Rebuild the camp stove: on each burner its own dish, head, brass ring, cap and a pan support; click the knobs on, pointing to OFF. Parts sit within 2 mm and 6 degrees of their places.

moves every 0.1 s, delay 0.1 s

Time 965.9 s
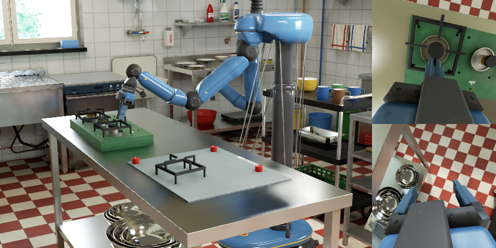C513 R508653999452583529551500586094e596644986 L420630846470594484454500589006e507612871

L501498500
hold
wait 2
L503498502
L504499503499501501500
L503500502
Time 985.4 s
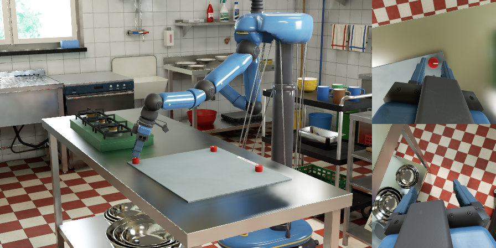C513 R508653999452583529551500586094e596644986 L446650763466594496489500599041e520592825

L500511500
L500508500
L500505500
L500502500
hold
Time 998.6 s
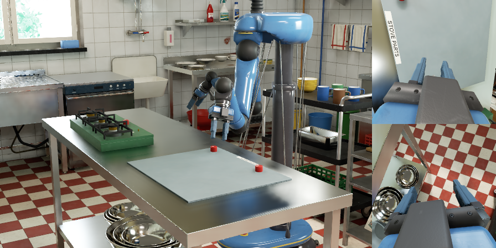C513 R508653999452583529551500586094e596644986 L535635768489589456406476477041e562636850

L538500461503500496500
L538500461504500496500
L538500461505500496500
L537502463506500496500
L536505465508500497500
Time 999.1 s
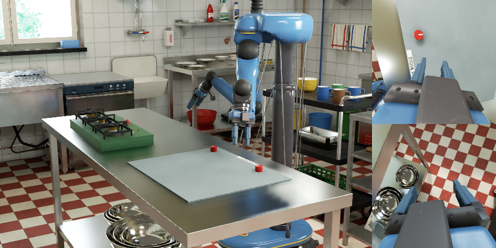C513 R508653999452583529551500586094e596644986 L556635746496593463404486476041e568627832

L529512472512500498500
L520520481516500498500
L511525491518500499500
L506525498517500499500
L502518502512500499500
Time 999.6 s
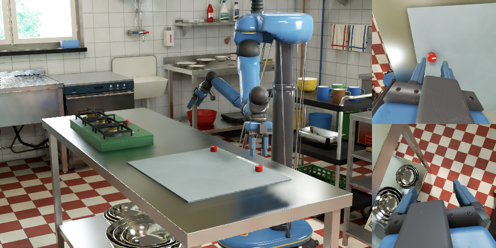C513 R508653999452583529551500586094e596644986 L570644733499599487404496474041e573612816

L500509502506500500500
L499503501502500500500
hold
L499500501500500500500
hold
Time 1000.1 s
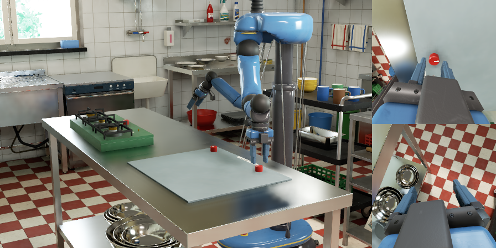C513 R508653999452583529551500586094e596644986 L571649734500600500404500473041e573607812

L500500500
hold
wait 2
L500503499
L500507499
L500510499
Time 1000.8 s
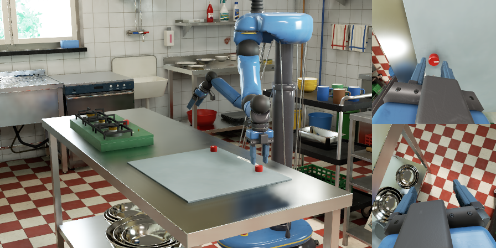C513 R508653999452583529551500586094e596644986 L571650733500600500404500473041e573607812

L500511500
L500509500
L500507500
L500505501
L500503500
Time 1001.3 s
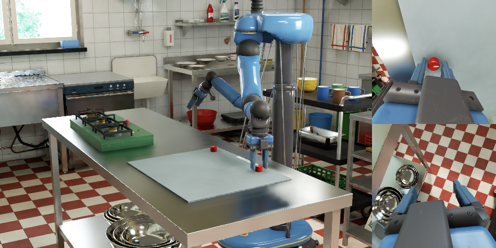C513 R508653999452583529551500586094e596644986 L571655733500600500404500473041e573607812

hold
hold
L500499500500500500460
hold
hold
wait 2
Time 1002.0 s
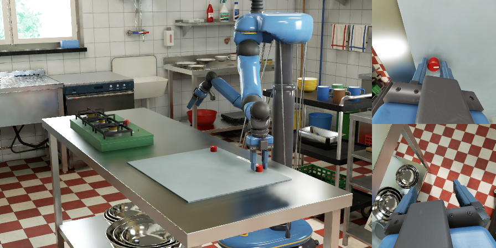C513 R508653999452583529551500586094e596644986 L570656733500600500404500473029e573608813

hold
hold
L501496500
L501493500
L500491500
L500492501
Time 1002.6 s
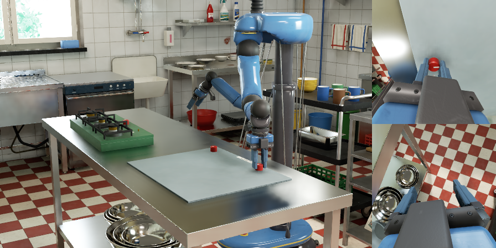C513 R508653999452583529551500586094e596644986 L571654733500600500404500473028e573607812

L500495501
hold
hold
hold
R500496500e500496500 L500496500e500496500
R500489500e500489500 L500489500e500489500
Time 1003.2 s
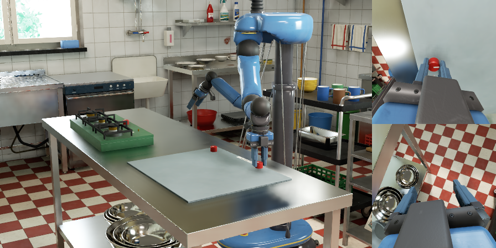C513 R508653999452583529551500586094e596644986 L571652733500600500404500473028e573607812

R500482500e500482500 L500482500e500482500
R500477500e499479501 L500476500e500479500
R500474501e497479502 L500473500e500478499
R500475501e498480501 L500475500e500478499
R500478500e500480500 L500479500e500479500
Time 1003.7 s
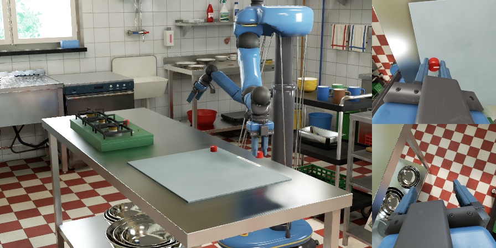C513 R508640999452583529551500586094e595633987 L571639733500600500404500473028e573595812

R500480500e501480500 L500481500e500480500
R500480500e500480500 L500480500e500480500
R500481500e501480500 L500480501e500481500
R500480500e500480500 L500480501e500481500
R500481500e501480500 L500481500e500480500
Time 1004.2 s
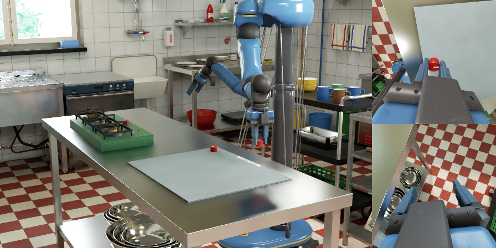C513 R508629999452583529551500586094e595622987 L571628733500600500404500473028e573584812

R500482500e502480499 L500482500e500480500
R500487500e504479498 L500486500e500482501
R500494500e503488498 Le500490501
hold
hold
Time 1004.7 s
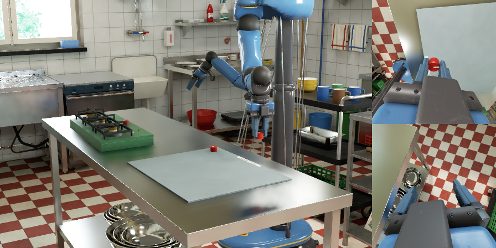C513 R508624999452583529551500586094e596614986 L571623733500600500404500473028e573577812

hold
L500498500
hold
B503496500
B508487499
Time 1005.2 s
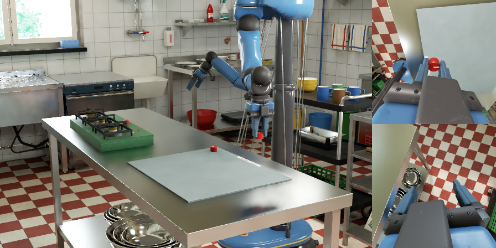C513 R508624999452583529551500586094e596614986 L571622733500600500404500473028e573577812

B516475499
B522465499
B527457499
B531451498
B533448498
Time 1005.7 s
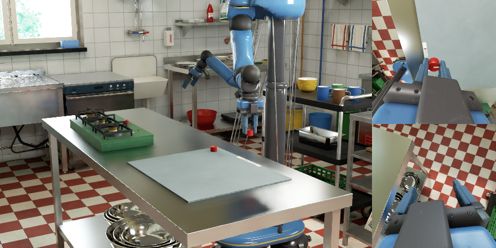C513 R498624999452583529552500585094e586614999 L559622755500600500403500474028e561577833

B533447498
B532449498
B530453498
B526459499
B521467499
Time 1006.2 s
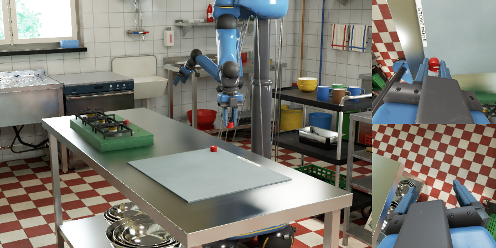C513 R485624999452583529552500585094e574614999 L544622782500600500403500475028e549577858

B515477499
R502497497 B509487499
hold
hold
hold
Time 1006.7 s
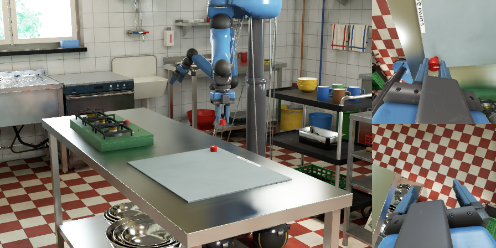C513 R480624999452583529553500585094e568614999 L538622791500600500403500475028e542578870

hold
hold
hold
hold
hold
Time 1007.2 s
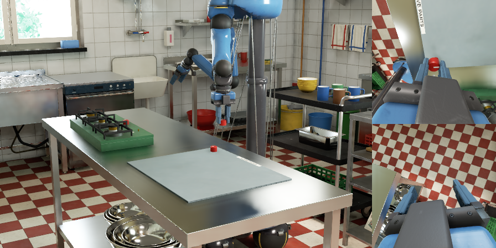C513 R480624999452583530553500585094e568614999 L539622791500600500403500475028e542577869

hold
hold
L497500502
L493499506
L483499512498500500500
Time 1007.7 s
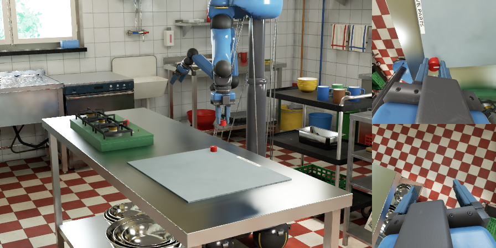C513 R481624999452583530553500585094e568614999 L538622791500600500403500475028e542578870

L474499517496500500500
L464500522494501501500
L458500525492500502500
L455500527493500502500
L454499529495501502500
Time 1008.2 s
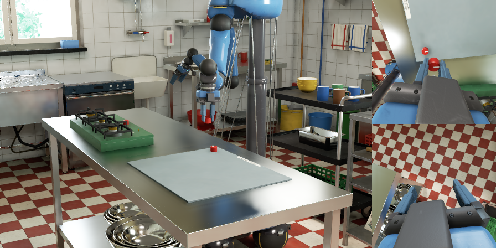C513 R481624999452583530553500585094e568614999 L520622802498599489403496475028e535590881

L454499530496501503500
L454500529497500503500
L454501529499500503500
L454500530500501503500
L455500530
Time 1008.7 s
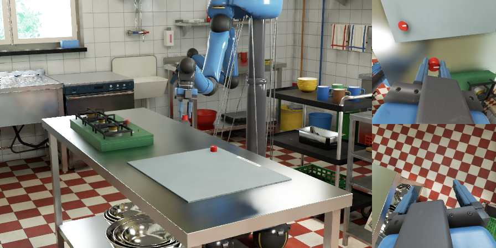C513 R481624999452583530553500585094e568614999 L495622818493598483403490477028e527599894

L455500530501501502500
L454500530
L454500530501501502500
L454500530502501503500
L455499530
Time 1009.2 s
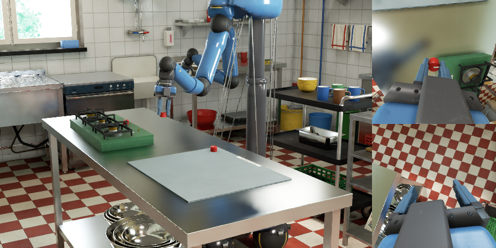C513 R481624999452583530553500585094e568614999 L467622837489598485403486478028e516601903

L456499530502500502500
L457500529
L462500526502501501500
L467500522
L475501517502500500500
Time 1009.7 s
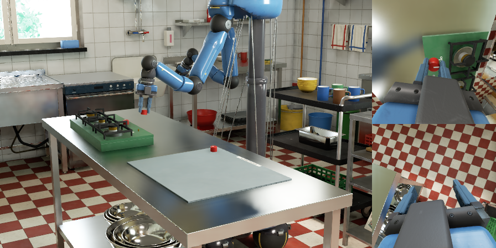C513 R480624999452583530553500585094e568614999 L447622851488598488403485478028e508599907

L482504513503500499500
L490512508504501497500
L497521504505500495500
L500526502505500494500
L501526502505500494500
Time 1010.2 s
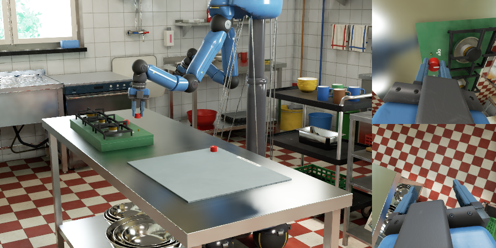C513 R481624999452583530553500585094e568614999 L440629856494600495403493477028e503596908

L501519501504500495500
L501510501
L501503501501500499500
hold
hold
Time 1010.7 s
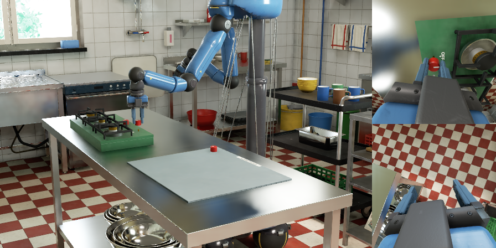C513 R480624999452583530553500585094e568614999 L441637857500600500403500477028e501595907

hold
hold
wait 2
L501503499
L501507499
L501509499
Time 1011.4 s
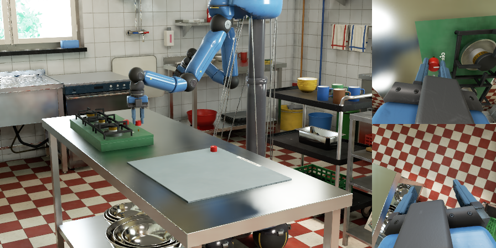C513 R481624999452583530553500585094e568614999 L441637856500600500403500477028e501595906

L500509499
L500507500
L500506501
L501505500
L501505500
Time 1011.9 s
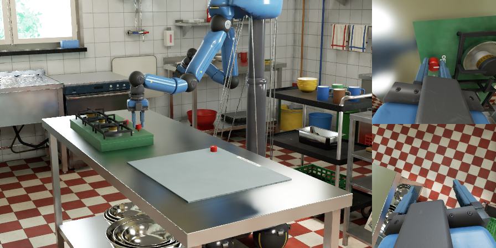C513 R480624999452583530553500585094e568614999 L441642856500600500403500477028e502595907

L501504500
hold
hold
hold
L500502500
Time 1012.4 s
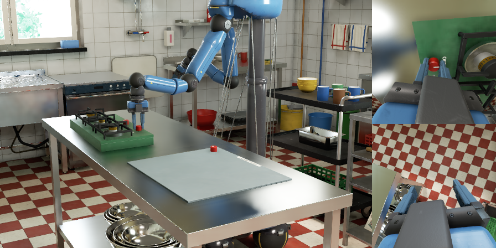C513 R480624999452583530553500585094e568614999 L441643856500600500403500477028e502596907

L500506500
L500511500
L501513500
L501518501
L501522501
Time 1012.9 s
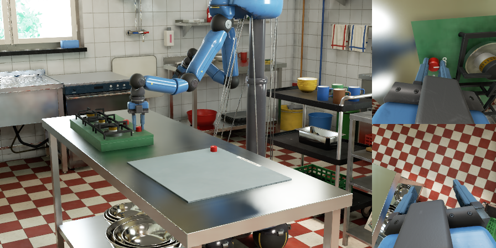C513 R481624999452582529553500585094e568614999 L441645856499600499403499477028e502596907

L501522500
hold
hold
hold
L501512500
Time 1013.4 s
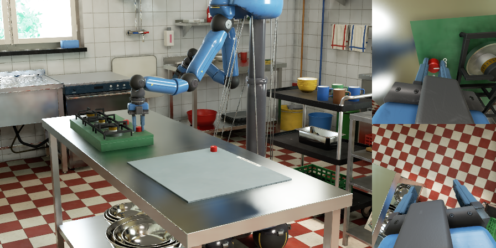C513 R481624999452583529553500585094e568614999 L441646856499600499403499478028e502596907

L501507500
L500502500
L500498500
L500497500
hold
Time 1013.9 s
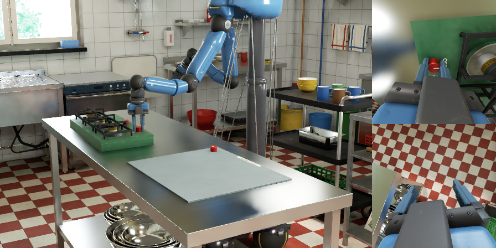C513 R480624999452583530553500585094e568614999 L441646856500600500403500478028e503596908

hold
L500498499
L500499500500500500513
hold
hold
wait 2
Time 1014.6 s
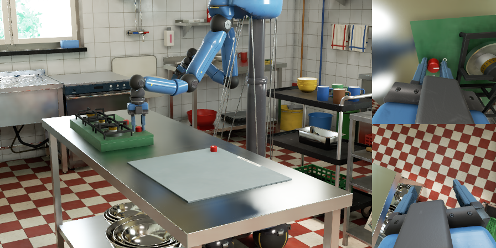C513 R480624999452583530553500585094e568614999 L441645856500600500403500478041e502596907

hold
L501500500
L501495500
L501489500
L501483499
L504480497
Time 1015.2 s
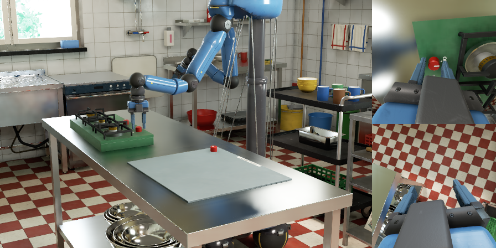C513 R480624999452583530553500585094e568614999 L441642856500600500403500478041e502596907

L514487492
L524496487501501500500
L535500481
L543499475500501500500
L548500473500502499500
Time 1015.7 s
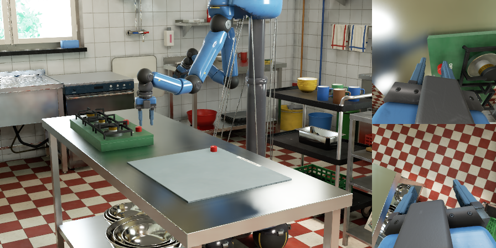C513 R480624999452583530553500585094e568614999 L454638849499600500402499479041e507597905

L549500473
L548500473500501500500
L548500473499502500500
L548500473
L549500473500501499500
